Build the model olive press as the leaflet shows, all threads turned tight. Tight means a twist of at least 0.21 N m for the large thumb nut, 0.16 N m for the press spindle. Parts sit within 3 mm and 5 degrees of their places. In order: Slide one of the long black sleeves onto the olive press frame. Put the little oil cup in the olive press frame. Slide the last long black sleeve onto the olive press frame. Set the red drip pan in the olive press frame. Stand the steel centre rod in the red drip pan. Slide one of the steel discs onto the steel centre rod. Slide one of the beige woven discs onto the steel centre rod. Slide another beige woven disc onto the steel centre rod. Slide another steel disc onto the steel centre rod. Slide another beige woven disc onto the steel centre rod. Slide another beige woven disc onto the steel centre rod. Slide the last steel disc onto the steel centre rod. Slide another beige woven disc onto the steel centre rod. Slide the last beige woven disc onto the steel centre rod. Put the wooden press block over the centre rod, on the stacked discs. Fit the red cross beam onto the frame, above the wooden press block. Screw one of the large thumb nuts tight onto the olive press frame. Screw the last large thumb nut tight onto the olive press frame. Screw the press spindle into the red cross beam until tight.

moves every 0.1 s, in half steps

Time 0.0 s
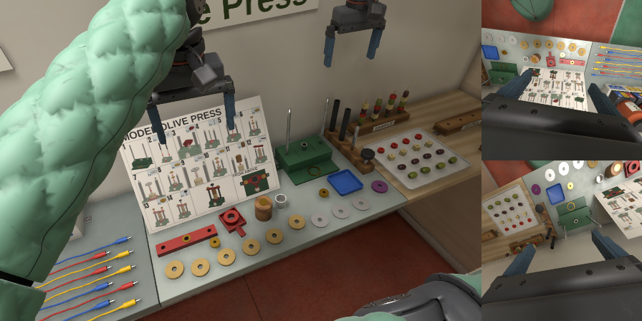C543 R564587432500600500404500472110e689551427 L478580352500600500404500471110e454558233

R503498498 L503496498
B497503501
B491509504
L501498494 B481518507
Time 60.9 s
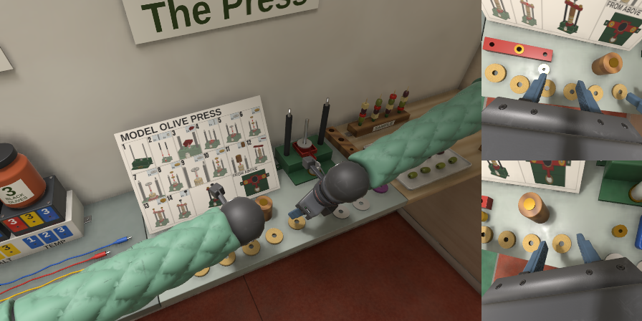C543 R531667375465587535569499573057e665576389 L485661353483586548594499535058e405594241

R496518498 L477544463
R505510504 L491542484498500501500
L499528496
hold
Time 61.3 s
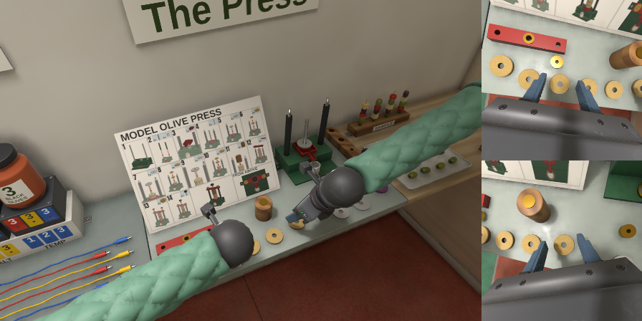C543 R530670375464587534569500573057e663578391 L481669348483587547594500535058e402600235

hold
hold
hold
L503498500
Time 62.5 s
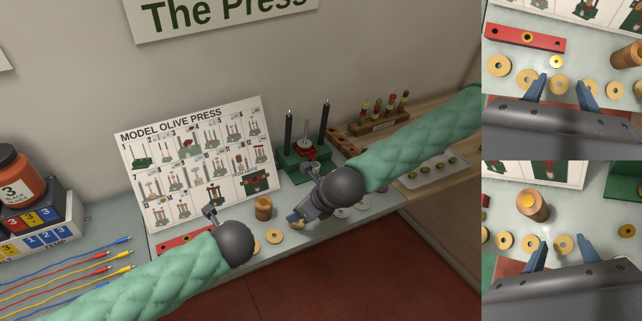C543 R530670375464587535569500573057e664578391 L481670348483587547594500535058e403600236

R504518499
R504530499e487520510
R503540500e484526512
R503534498e486524511
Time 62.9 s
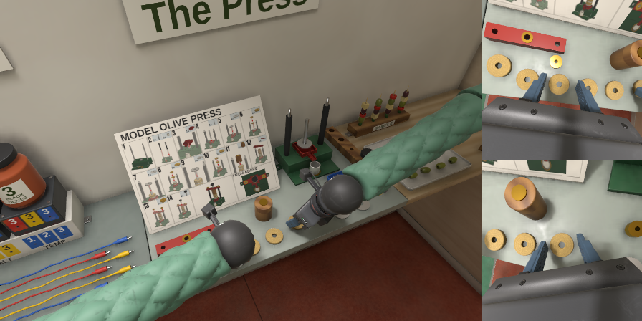C543 R531677375464587534569500573057e662581392 L481670349483587547594500535058e403600236

R503522498
hold
hold
R502498499
hold
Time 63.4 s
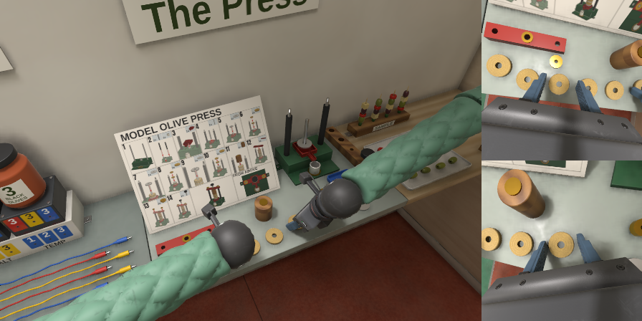C543 R531679375464587535569500573057e661583393 L481670348483587547594500535058e403600236

hold
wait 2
R500496497
hold
hold
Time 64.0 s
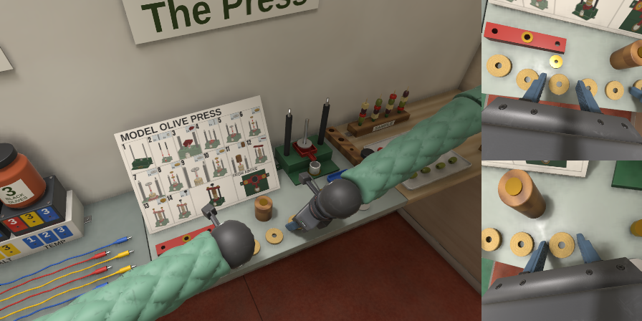C543 R530679375464587535569500573057e661583393 L481670349483587547594500535058e403600236

hold
R503498498500500500484
hold
hold
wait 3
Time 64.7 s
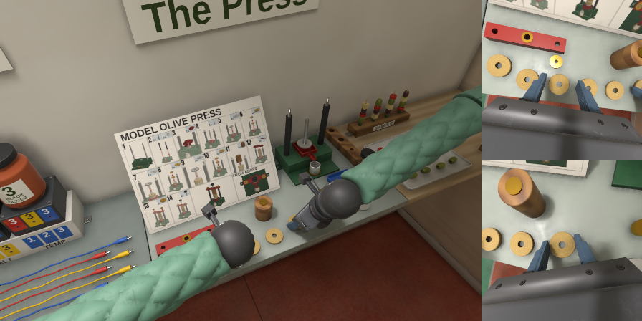C543 R530679375464587535569499573048e661583393 L481670349483587547594500535058e403600236

R505492506501502502500 L503502498
R508484517501504502500 L503512498
R512468536498508501500 L503526498
R519450558498512501500e532484489 L502536499
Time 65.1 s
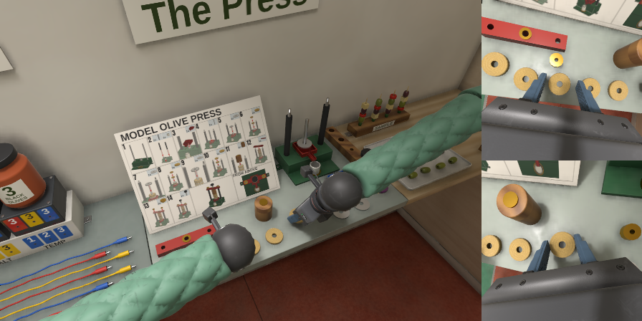C543 R532675380465587536572500570048e664583392 L482674348483587547594500535058e402602237

R526434578500516500500e541476484 L502538499
R530424590502518499500e542476483 L503528498
R531420594500518500500e540480483 L503512498
R531418597500520500500e534480485 L502502499
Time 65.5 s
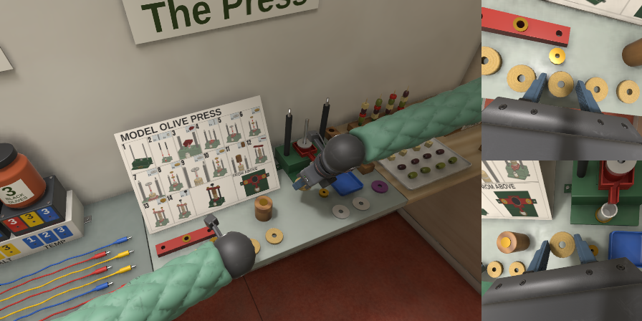C543 R537660399470587539580500560048e674577388 L481679348483587547594500535058e402605238

R532420596500520500500e525484486
R531422594502520499500e517486490
R531422594503518500500e513488490
R529422591503518500500e507488492
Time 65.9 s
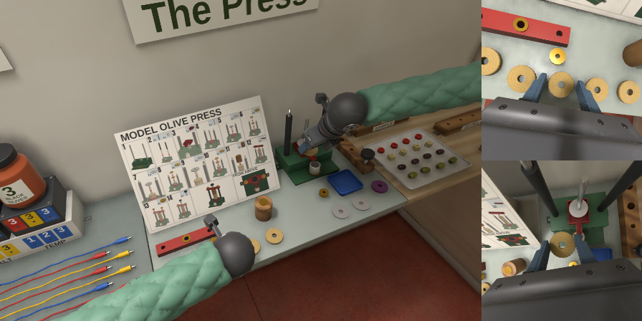C543 R543644419476587544587500549048e680573385 L481679348483587547594500535058e402605238

R526430581500516500500e499490496
R522444566500514500500e494494499
R517456550500510500500e493496500
R512472529501506502500
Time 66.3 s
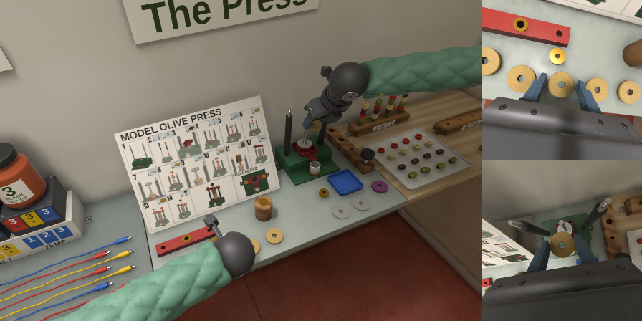C543 R547634432480587545591500541048e682570383 L481680348483587547594500535058e402605238

R506482515503504500500
R505492506
hold
hold
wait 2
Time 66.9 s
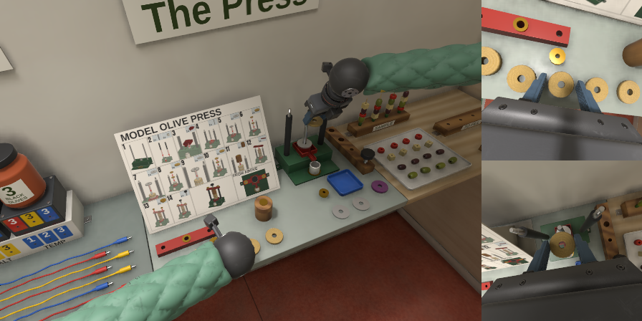C543 R547633433480586546592500540048e682569383 L481679348483587547594500535058e402605238

hold
L503496498
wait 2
L502496499
hold
R501498504
R489500531
R478502557
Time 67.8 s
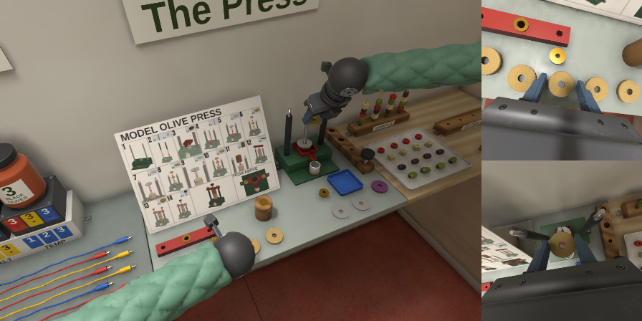C543 R546633436480586546592500540048e680570383 L481679348483587547594500535058e402605237

R481504547 L502498499
R494506519
R503508500
R506512495e488508507
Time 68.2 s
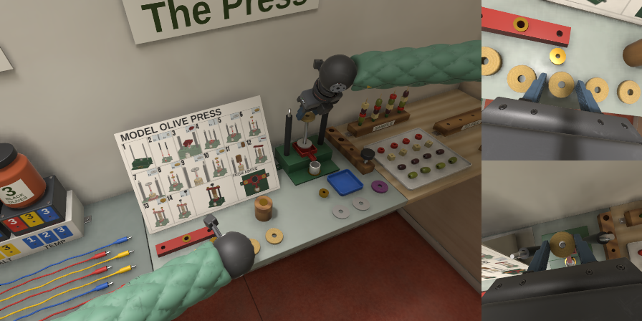C543 R543635442480586546592500540048e677572385 L481679348483587547594500535058e402605237

R505524496e486510508
R502536499
R500562500
R502584499
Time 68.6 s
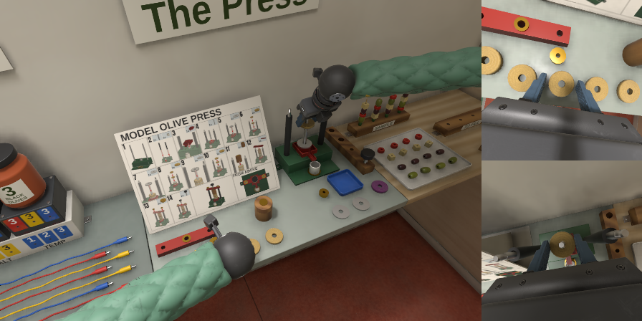C543 R543643442480586546592500540048e676574386 L481679348483587547594500535058e402605237

R504586499e484542522
R504568499e485532516
R503544498
R502526496
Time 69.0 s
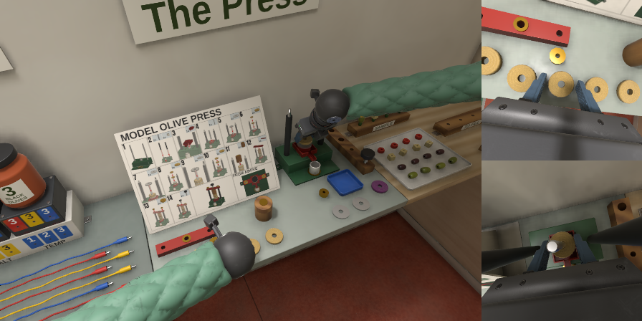C543 R543658442480586546592500540048e675580389 L481679348483587547594500535058e402605237

R502510496
hold
hold
R503498500
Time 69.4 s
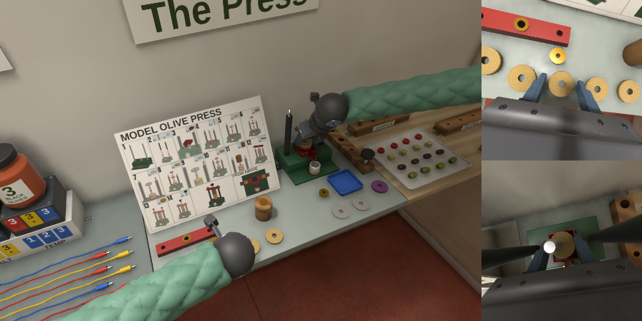C543 R543660442480586546592500540048e675581390 L481679348483587547594500535058e402605237

hold
hold
hold
R502498499498500501510 L502498499500500500483
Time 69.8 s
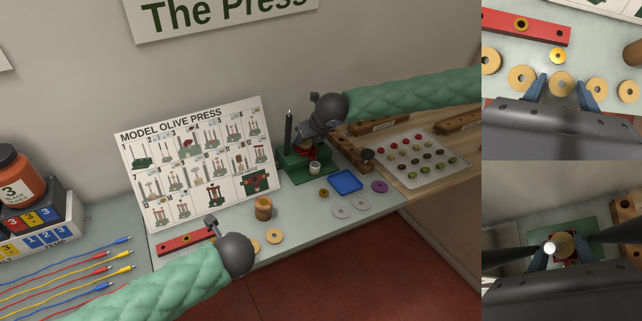C543 R543660442480587546592500540048e675581390 L481679348483587547594500535058e402605237

hold
R503498498500500500500
R504496499
hold
hold
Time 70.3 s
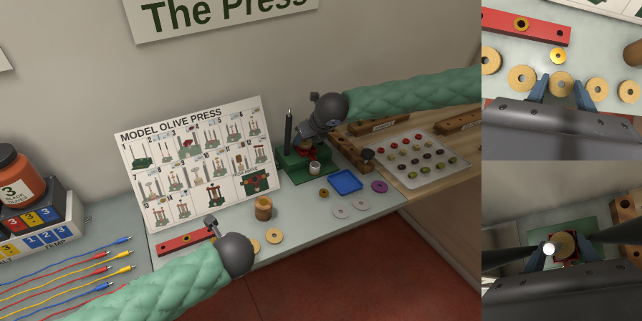C543 R543660442480587546592500540058e675581390 L481679348483587547594500535049e402605237

R504494495 L504490499500500500491
R508490481 L506476501e506482511
R517488460500496500500 L512456509e510472520
R528492428500488500500 L527434529
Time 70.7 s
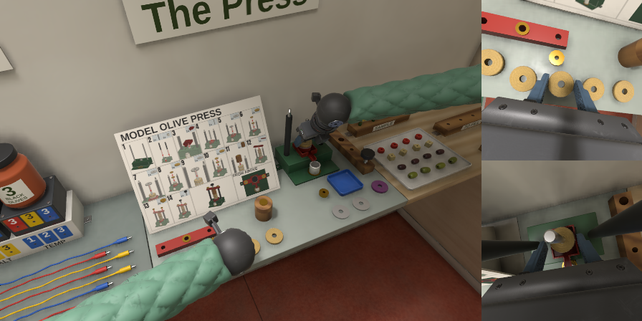C543 R545659438480587546591500541058e677580389 L482675349483587547594499535049e403602238

R538500404500482500500e546502488 L545426553
R541508389500478500500e552504486 L564436577498498501500
R544514379498474501500e555508483 L576448593
R543518377498474501500e555514483 L578456596
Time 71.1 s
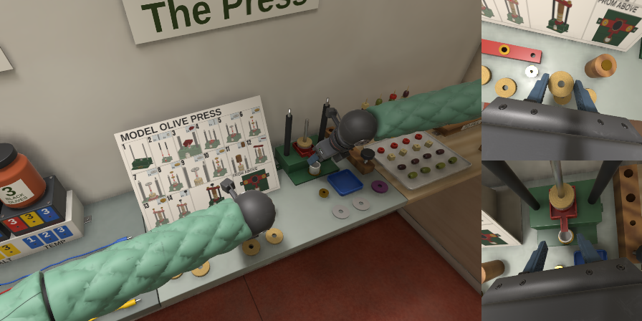C543 R553660416473586543584500554058e690580385 L493663364482587546593500536049e410591257

R541516376500474500500e551514484 L578454596503498500500
R540512377500474500500e546516485 L577454595
R535514391497476500500e539516488 L577454592
R528520408497482500500e526520495 L577456595500498500500
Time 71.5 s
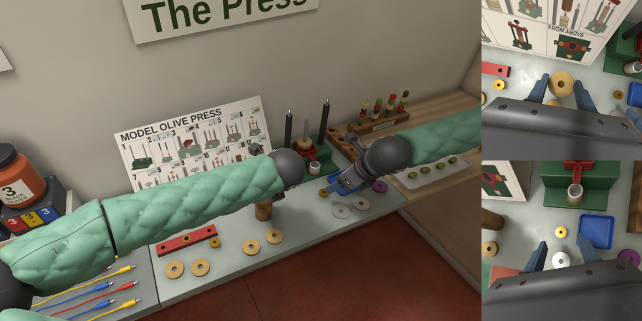C543 R561664392466586537573500568058e701582381 L509654384481587546593500537049e423583281

R519526436499486498500e511520502 L576456598
R510526467e500518507 L576456598
R502522489e494514509 L574456594
L576452593502498499500
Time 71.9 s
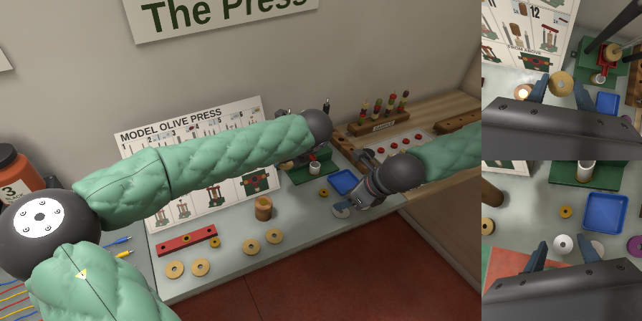C543 R564669384464587534569500572058e703585381 L525645405481587545592501538049e440577300

L574454592
L573454590e590496580
R499496496 L567458585e587498572
L555466569503498500500e575502559
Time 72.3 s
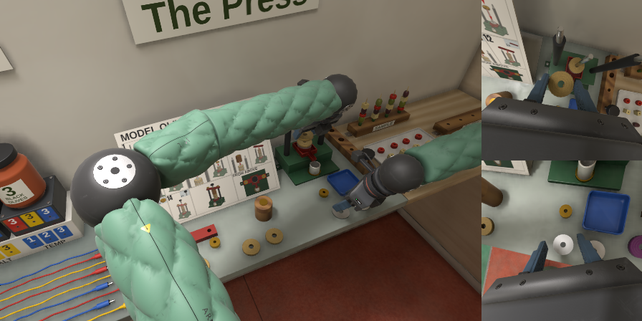C543 R564670384464587534569500572058e703585381 L540637425480587545592500539049e457574316

L540474550e559508545
L525480533
L513486518
hold
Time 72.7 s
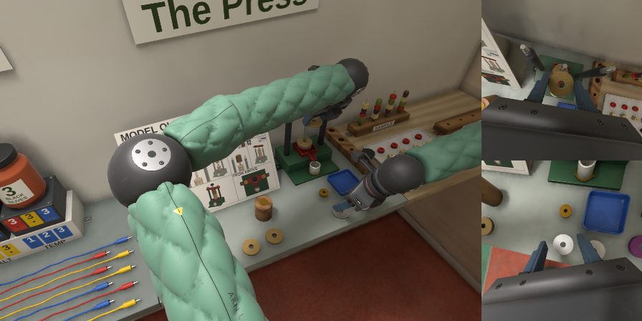C543 R564670384464587534569500572058e703585381 L547633433480587546592500540049e466574321

L502496499
hold
hold
hold
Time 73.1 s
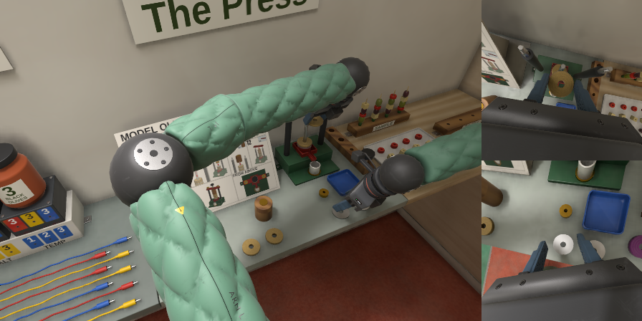C543 R564670384464587534569500572058e703585381 L547633433480587546592500540049e466574322

hold
R498498497 L496498495
R495498496 L494498495
hold
R498496497 L498496497
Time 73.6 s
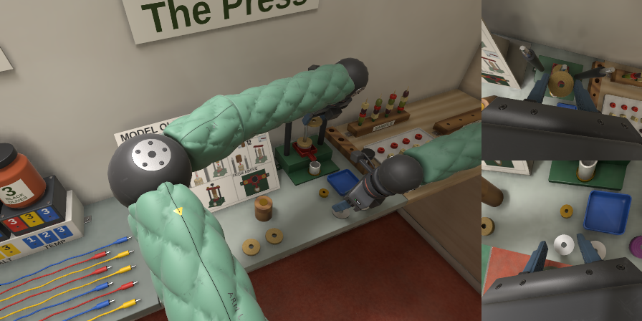C543 R563670384464587534569500572058e702585381 L546633433480587546592500540049e465574321

hold
hold
R499504496 L492498516
R496514495 L477500550
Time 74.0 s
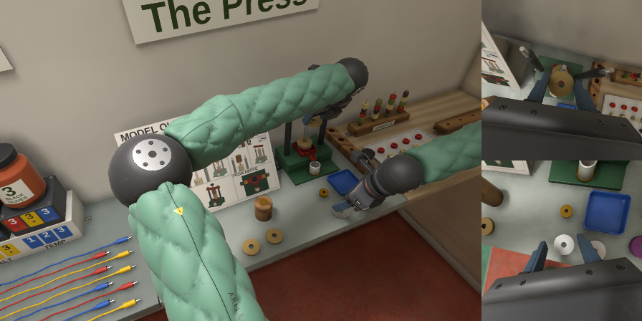C543 R563670384464587534569500572058e702585381 L546633434480587546592500540049e466574322

R496528495 L475504554
R496538498e488524514 L485508529e514518519
R498536497e491522514 L495508504
R499522496501500502500e493518510 L500508493
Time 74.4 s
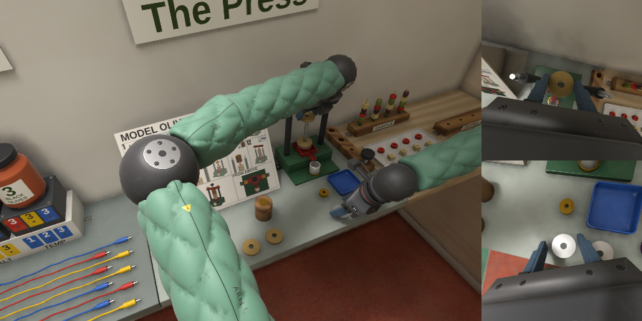C543 R563677384464587534569500572058e700589383 L543635442480587546592500540049e468577324

R501512494 L500516493
L499526496
L499548498
L499570498
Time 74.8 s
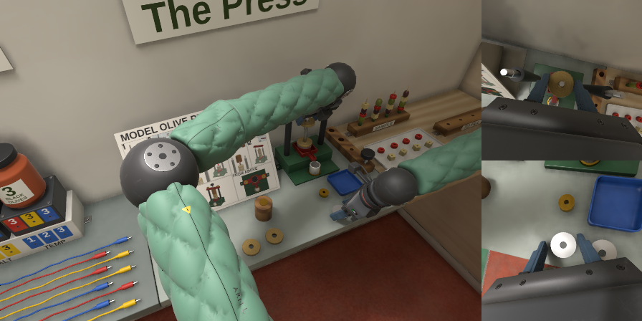C543 R563679384464586535569500572058e700590384 L543641442480587546592500540049e467580325

L498578497
L498566497e504542519
L499548496e506530515
L499530496
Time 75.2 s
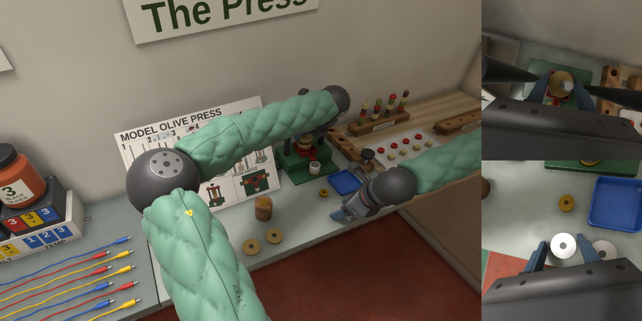C543 R563679384464587534569500572058e700590384 L543656442480587546592500540049e466586327

L500512497
L500504497
hold
hold
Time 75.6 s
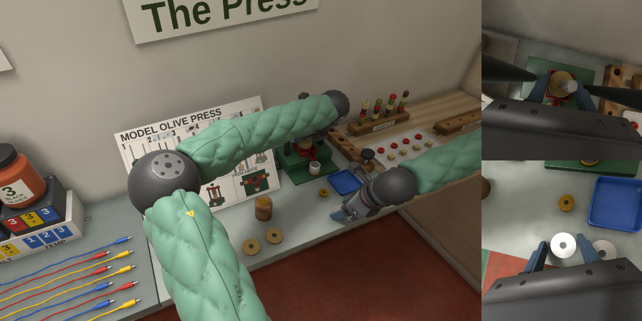C543 R563679384464586534569500572058e700590384 L543658442480587546592500540049e466587328

hold
R498496497500500500483 L498496497500500500510
L498496497500500500509
hold
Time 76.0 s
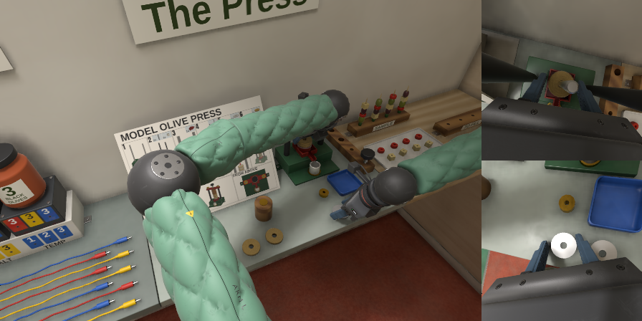C543 R563679384464587534569500572045e700590384 L543658442480587546592500540059e466587327

R500498497 L500496497
hold
L503492488
R499498498500500500495 L507484472
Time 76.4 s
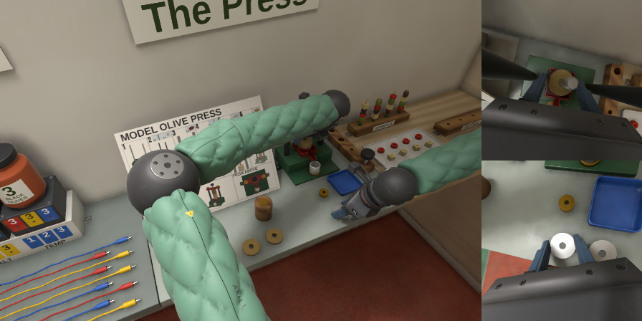C543 R563679384463586534569500572045e700590384 L543658440480587546592500540058e466587327

L506474445500498500500
L502464413500496500500e474474472
L479468393500494500500e455472457
L450482385500490500500e436482446
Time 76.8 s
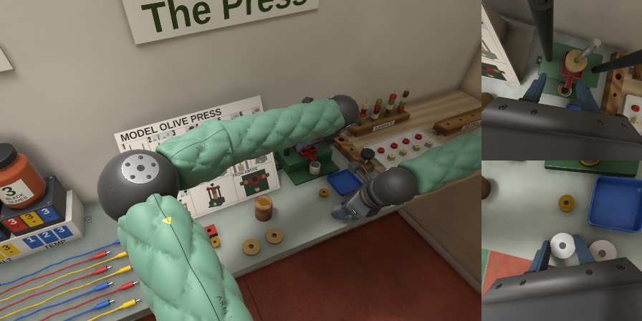C543 R563679384463586534569500572045e700590384 L542652423478586546590500543058e459581320

L424498390500486500500e426494438
L410510398499484498500e422502434
R496490505500502500500 L402514401497484500500e421508429
R492478519500504500500 L404516402498484501500e422512426
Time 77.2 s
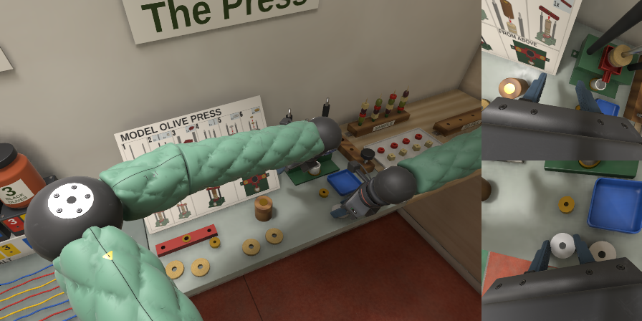C543 R563678385464587535570500572045e700590384 L524654402474587543585500552058e443579305

R487456542500510500500 L402516401498484501500e422514421
R478434564500516500500 L404514402500484500500e427516417
R472418582502520499500 L402514401500484500500e428518412
R469410591502522499500 L404514402498486501500e431522409
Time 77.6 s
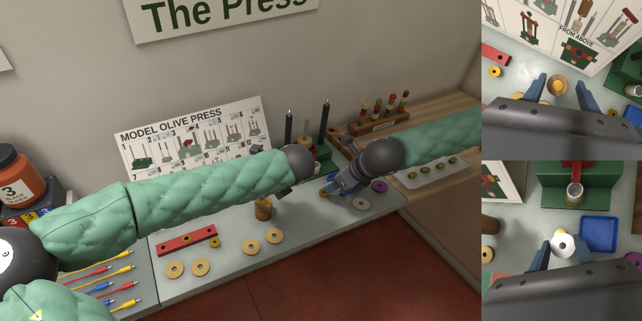C543 R558665399468587538577500563045e697584383 L504657382470586540579499561058e427581285

R468408594500522500500 L404516402497486500500e436526406
R470404596500522500500 L402518401497484500500e437530397
R470406593502522499500 L404514402500484500500e439534390
R470408593503522500500 L405512401500484500500e443538385
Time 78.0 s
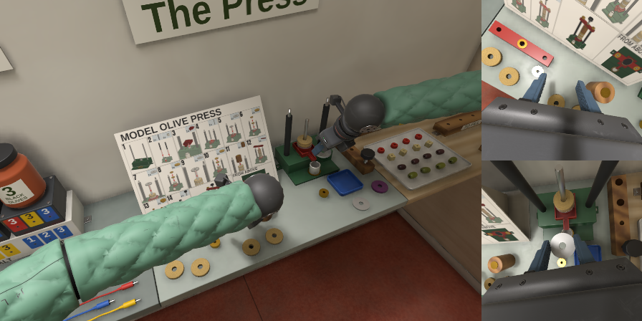C543 R551646419475587543586500550045e690575382 L484661362466587536572499569058e413585262

R473420581501520502500 L406514403500484500500e453536385
R480434566500516500500 L410514408498484501500
R487450550502512499500 L425516421498488501500
R493466530503508500500 L443522438498490501500
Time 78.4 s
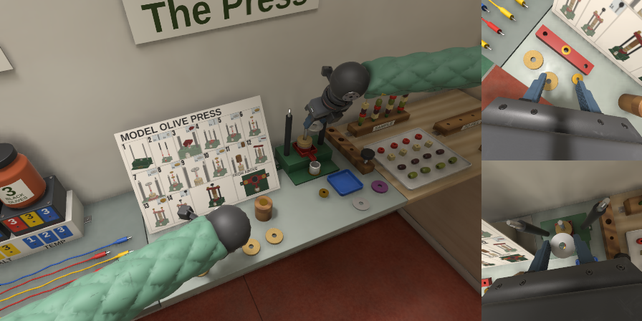C543 R547634432480587545591500541045e682570383 L467665344463587533565500576058e404593237

R499482516 L465526461
L487522482
R503498500500500500500 L500514497
L503506500500498500500
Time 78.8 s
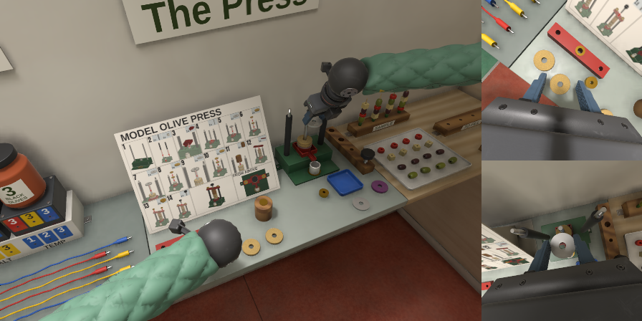C543 R546633434480587546592500540045e681570383 L464670340462587532564500577058e402598231

hold
hold
R503496498
hold
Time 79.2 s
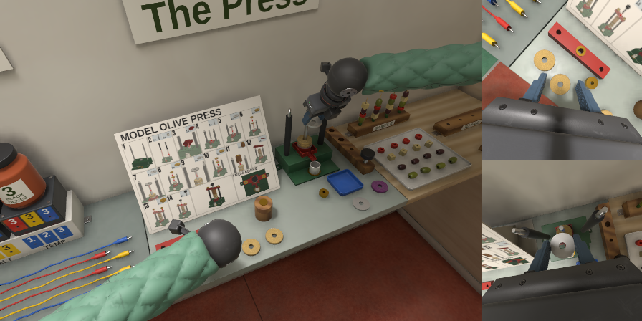C543 R546633433480587546592500540045e681570383 L464670340462587532563500577058e402598231

hold
R507498500 L506496501
R508498501 L507496500
L506496501
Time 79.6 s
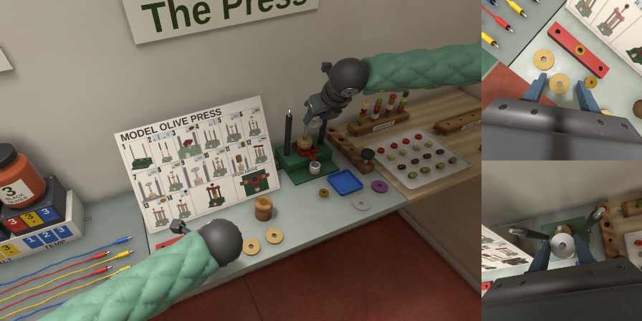C543 R547633434480587546592500540045e682570383 L464670341462587531563500577058e402598231

hold
R503496498
hold
R494498519 L503504498
R480500550e456510518 L503514498e501500514
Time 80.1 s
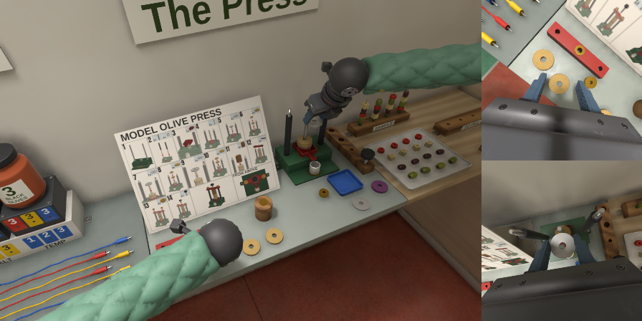C543 R547633435480587546592500540045e681570383 L464670341462587532563500577058e402598232

R478502554e453510518 L503526500
R489504528 L501536502
R499508506 L503536498
R505510496 L505524496
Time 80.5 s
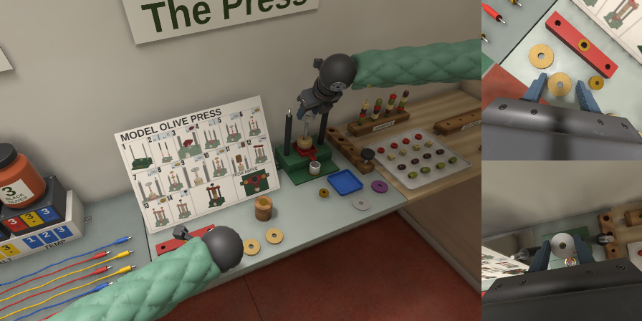C543 R543635443480587546592500540045e676571385 L464677341462587531563500577058e402600234

R505518496 L503510498
R504526499 L503502500
R503542500
R503560500e483528518
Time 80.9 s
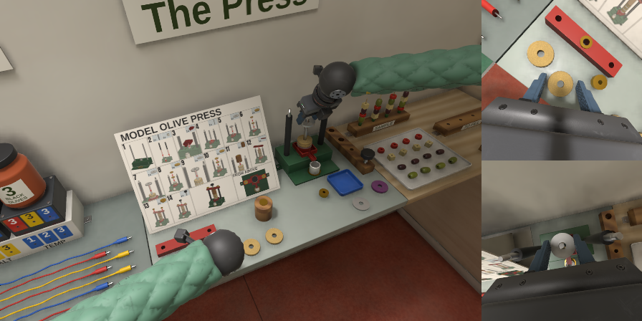C543 R543640442480587546592500540045e676574386 L465679341462587531563500577058e402601234

R503568498e483530518
R503562498e485530516
R503542498e485526514
R503526498 L503496498
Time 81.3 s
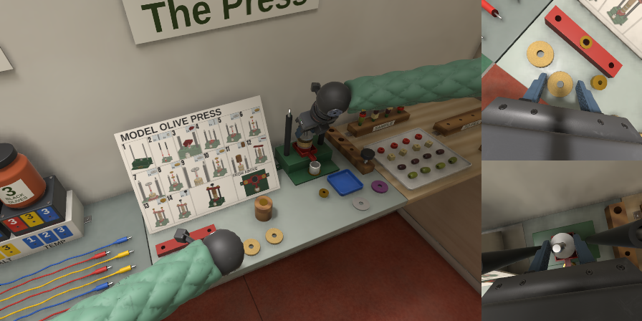C543 R543653442480587546592500540045e675578388 L464679341462587531563500577058e402601234

R503512498
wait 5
R502496499
hold
hold
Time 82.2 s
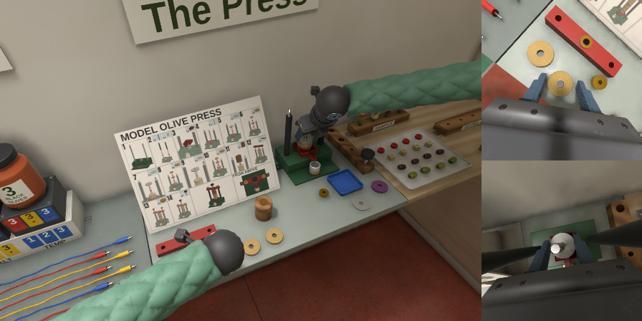C543 R543655442480587546592500540045e675579389 L465679341462587531563500577058e402601234

R502496499500500500513 L502496499501500502483
hold
hold
R503498498
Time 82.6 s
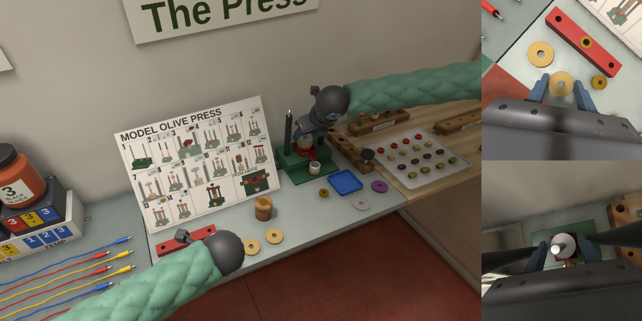C543 R543655442480587546592500540058e675579389 L464679341461586532563500577049e402601234

hold
R507494490 L503488500
R516488478 L507474502500502500491
R539490455500494500500 L524460522500504500500
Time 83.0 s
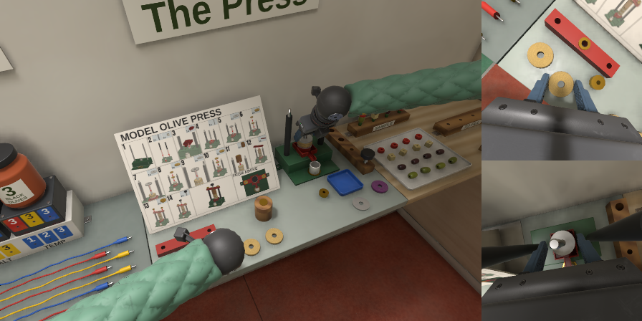C543 R544654440480587546592500540058e676578388 L465677341461586532564500577049e402600234

R569502435500486500500e571510481 L548452547500508500500e520462573
R592514426498482501500e598520474 L570450572500510500500e533452603
R602522420498478501500e610530467 L582454586500512500500e541454617
R606524417500476500500e615538460 L586456590500514500500e548460619
